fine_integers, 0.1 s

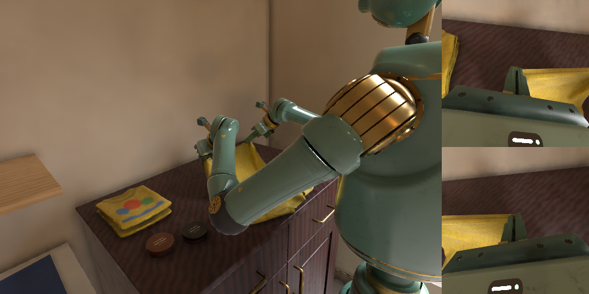R 598 -119 133, 72 17 -67, 22 -98 0, 3. L 599 131 134, 73 -16 -67, -21 -98 0, 3. Base. Camera -78 666 487, 69 -63 -35, -69 -72 -6
59821,-11938,13327,-27709,-3037,-12330,311,59852,13068,13362,27751,-2962,12337,278,0,0,0

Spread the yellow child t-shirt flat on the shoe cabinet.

61986,-11876,11078,-28169,-2003,-12414,273,62012,12988,11106,28122,-1888,12496,177,0,8,1
